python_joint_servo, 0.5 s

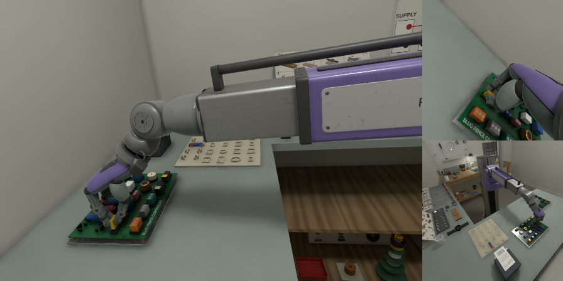R joints -6 85 125 14 -47 -21, 757 119 51, 4 2 -100, 93 37 4, 3, tips 15 39 121, 24 58 122, 6 56 123, -8 29 64, -17 31 57. Torso joints 649. Base. Camera 380 432 376, 37 -85 -38, -93 -36 -10
arm.servo_j([-0.100, 1.485, 0.125, 0.238, -0.828, -0.375])
arm.gripper.move(0.003)
arm.move_thumb(0.015, 0.039, 0.121)
arm.move_index(0.024, 0.058, 0.122)
arm.move_middle(0.006, 0.056, 0.123)
arm.move_ring(-0.008, 0.029, 0.064)
arm.move_little(-0.017, 0.031, 0.057)
torso.move(0.649)
base.move(0.000, 0.000, 0.000)

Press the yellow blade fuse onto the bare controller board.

arm.servo_j([-0.101, 1.471, 0.126, 0.240, -0.815, -0.377])
arm.gripper.move(0.000)
arm.move_thumb(0.015, 0.052, 0.116)
arm.move_index(0.023, 0.053, 0.120)
arm.move_middle(0.006, 0.047, 0.119)
arm.move_ring(-0.008, 0.029, 0.063)
arm.move_little(-0.016, 0.031, 0.057)
